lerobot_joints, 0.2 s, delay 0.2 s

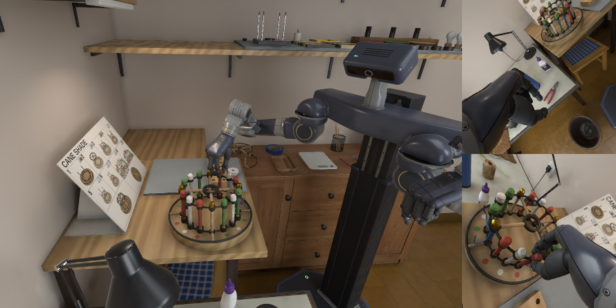R joints 66 79 -60 111 75 -86 22, 468 -248 144, 1 1 -100, 96 29 2, 11, tips 15 33 124, 24 58 126, 6 60 125, -10 42 56, -22 42 51. L joints 101 83 -30 122 126 -105 0, 248 299 231, 0 -1 -100, -82 57 0, 7, tips 15 -31 125, 15 -62 125, 6 -44 74, -10 -41 66, -21 -39 59. Torso joints 560. Base. Camera 892 497 639, -48 -76 -44, -85 52 3
{"right_j1.pos": 66.1, "right_j2.pos": 78.8, "right_j3.pos": -60.2, "right_j4.pos": 111.3, "right_j5.pos": 74.7, "right_j6.pos": -86.4, "right_j7.pos": 21.7, "right_grip.pos": 12, "right_thumb_x.pos": 15.0, "right_thumb_y.pos": 33.1, "right_thumb_z.pos": 124.1, "right_index_x.pos": 23.5, "right_index_y.pos": 58.5, "right_index_z.pos": 125.7, "right_middle_x.pos": 6.2, "right_middle_y.pos": 59.9, "right_middle_z.pos": 125.1, "right_ring_x.pos": -10.4, "right_ring_y.pos": 41.9, "right_ring_z.pos": 56.2, "right_little_x.pos": -22.1, "right_little_y.pos": 42.0, "right_little_z.pos": 51.0, "left_j1.pos": 101.3, "left_j2.pos": 83.2, "left_j3.pos": -30.2, "left_j4.pos": 121.6, "left_j5.pos": 125.7, "left_j6.pos": -105.3, "left_j7.pos": -0.4, "left_grip.pos": 7, "left_thumb_x.pos": 15.0, "left_thumb_y.pos": -31.1, "left_thumb_z.pos": 124.5, "left_index_x.pos": 15.3, "left_index_y.pos": -62.3, "left_index_z.pos": 125.4, "left_middle_x.pos": 6.5, "left_middle_y.pos": -43.6, "left_middle_z.pos": 74.4, "left_ring_x.pos": -10.2, "left_ring_y.pos": -40.5, "left_ring_z.pos": 65.8, "left_little_x.pos": -21.5, "left_little_y.pos": -38.7, "left_little_z.pos": 59.2, "t1.pos": 559.7, "forward.pos": 0.0, "left.pos": 0.0, "turn_left.pos": 0.0}

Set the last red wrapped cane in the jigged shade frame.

{"right_j1.pos": 66.0, "right_j2.pos": 78.9, "right_j3.pos": -60.1, "right_j4.pos": 111.0, "right_j5.pos": 74.7, "right_j6.pos": -86.4, "right_j7.pos": 21.6, "right_grip.pos": 12, "right_thumb_x.pos": 15.0, "right_thumb_y.pos": 31.8, "right_thumb_z.pos": 124.1, "right_index_x.pos": 23.5, "right_index_y.pos": 60.5, "right_index_z.pos": 125.8, "right_middle_x.pos": 6.2, "right_middle_y.pos": 61.9, "right_middle_z.pos": 125.1, "right_ring_x.pos": -10.6, "right_ring_y.pos": 42.1, "right_ring_z.pos": 56.0, "right_little_x.pos": -21.7, "right_little_y.pos": 42.0, "right_little_z.pos": 50.8, "left_j1.pos": 101.2, "left_j2.pos": 83.2, "left_j3.pos": -30.2, "left_j4.pos": 121.6, "left_j5.pos": 125.7, "left_j6.pos": -105.3, "left_j7.pos": -0.4, "left_grip.pos": 7, "left_thumb_x.pos": 15.0, "left_thumb_y.pos": -31.6, "left_thumb_z.pos": 124.9, "left_index_x.pos": 14.8, "left_index_y.pos": -62.6, "left_index_z.pos": 125.4, "left_middle_x.pos": 6.5, "left_middle_y.pos": -43.7, "left_middle_z.pos": 74.5, "left_ring_x.pos": -10.3, "left_ring_y.pos": -40.8, "left_ring_z.pos": 65.6, "left_little_x.pos": -21.2, "left_little_y.pos": -38.8, "left_little_z.pos": 59.2, "t1.pos": 559.6, "forward.pos": 0.0, "left.pos": 0.0, "turn_left.pos": 0.0}
